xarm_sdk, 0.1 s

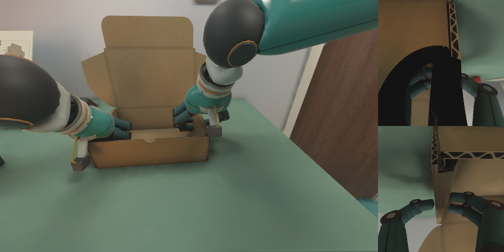R 532 -74 41, 57 6 -82, -7 100 3, 24, tips 0 -20 128, 12 22 130, -12 20 130. L 542 141 23, 74 -4 -67, 8 100 2, 5, tips 0 15 129, 12 -7 130, -12 -7 130. Base. Head -7 28. Camera 193 -11 222, 88 -10 -47, -12 -99 0
right.set_servo_cartesian([532.5, -74.3, 41.5, 178.0, 35.2, -177.4])
right.set_gripper_position(164)
right.move_thumb(0.0, -20.1, 128.2)
right.move_index(11.5, 22.2, 129.8)
right.move_middle(-11.5, 20.3, 129.6)
left.set_servo_cartesian([541.8, 141.4, 23.2, 178.1, 48.1, 174.2])
left.set_gripper_position(30)
left.move_thumb(0.0, 14.6, 129.3)
left.move_index(11.5, -7.4, 130.3)
left.move_middle(-11.5, -6.6, 130.2)
base.move(0.0, 0.0, 0.0)
head.move(-6.8, 28.0)

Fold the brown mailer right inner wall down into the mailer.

right.set_servo_cartesian([534.3, -78.9, 32.5, 181.9, 43.8, -176.4])
right.set_gripper_position(136)
right.move_thumb(0.0, -18.1, 128.2)
right.move_index(11.5, 19.0, 129.3)
right.move_middle(-11.5, 18.3, 129.6)
left.set_servo_cartesian([541.2, 143.0, 14.7, 177.4, 51.1, 173.7])
left.set_gripper_position(0)
left.move_thumb(0.0, 6.2, 124.7)
left.move_index(11.5, -0.7, 126.8)
left.move_middle(-11.5, -0.8, 126.7)
